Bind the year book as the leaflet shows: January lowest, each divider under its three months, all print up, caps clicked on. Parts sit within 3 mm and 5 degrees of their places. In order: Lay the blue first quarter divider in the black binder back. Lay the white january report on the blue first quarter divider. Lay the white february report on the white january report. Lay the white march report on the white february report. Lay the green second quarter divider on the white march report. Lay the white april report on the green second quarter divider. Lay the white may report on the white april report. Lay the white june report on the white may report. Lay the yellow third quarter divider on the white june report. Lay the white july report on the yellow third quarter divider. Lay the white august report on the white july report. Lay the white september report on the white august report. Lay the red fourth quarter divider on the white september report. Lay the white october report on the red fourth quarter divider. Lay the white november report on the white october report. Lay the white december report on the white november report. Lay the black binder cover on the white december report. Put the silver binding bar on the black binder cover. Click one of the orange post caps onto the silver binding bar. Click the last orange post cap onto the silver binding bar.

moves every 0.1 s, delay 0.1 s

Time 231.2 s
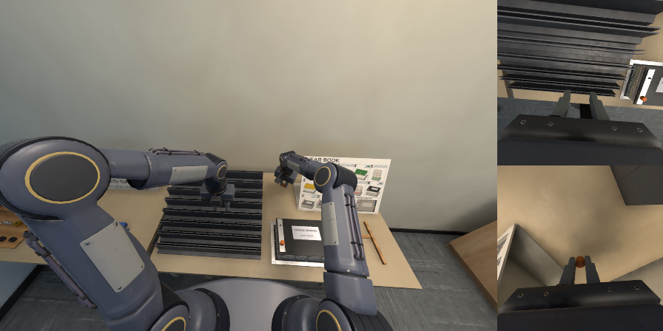C544 R555692403507599511417500556017e568593331 L477647340500600500600500494036e441541288

R489482450
R489483451
R489483450
R490483450
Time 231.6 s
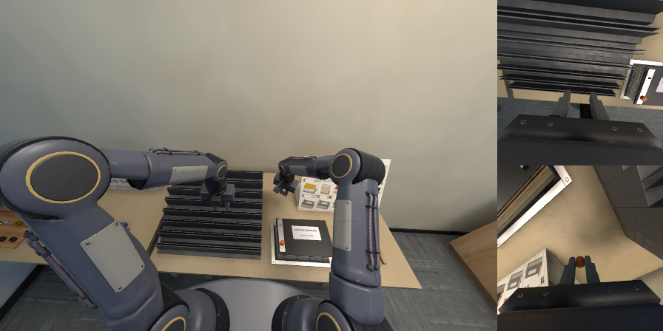C544 R550684382507599510417500556017e568573321 L477647340500600500600500494036e441541289

R489483451e499470476
R489483451e499473475
R489482450e497473472
R489483451e496475472
